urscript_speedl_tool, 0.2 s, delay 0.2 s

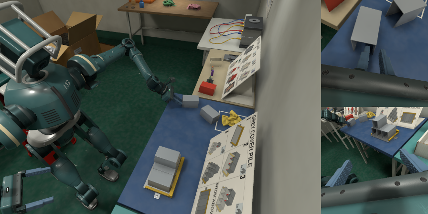R -411 625 278, 83 35 43, 47 -1 -88, 110. L 86 776 840, 74 67 -5, -9 2 -100, 22. Base. Camera 826, -3 70 72, 100 4 0

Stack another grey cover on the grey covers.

speedl(in_tool([0.000, 0.000, 0.000, 0.00, 0.00, 0.00]), a=5) # right
rq_move(0) # right
speedl(in_tool([0.003, -0.002, 0.045, 0.00, 0.00, 0.00]), a=5) # left
rq_move(254) # left
set_base([0.000, 0.000, 0.00])
